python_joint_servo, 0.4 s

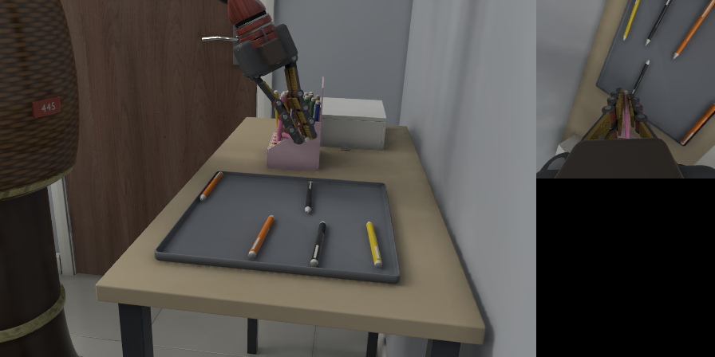R joints -17 19 59 82 2 -7 63, 609 173 122, 42 12 -90, -65 -64 -40, 9. Torso joints 420. Base. Camera 893 -656 347, -36 87 -34, 92 39 2
arm.servo_j([-0.291, 0.331, 1.029, 1.440, 0.033, -0.118, 1.094])
arm.gripper.move(0.009)
torso.move(0.420)
base.move(0.000, 0.000, 0.000)

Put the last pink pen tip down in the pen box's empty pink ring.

arm.servo_j([-0.307, 0.296, 1.061, 1.475, 0.038, -0.210, 1.040])
arm.gripper.move(0.000)
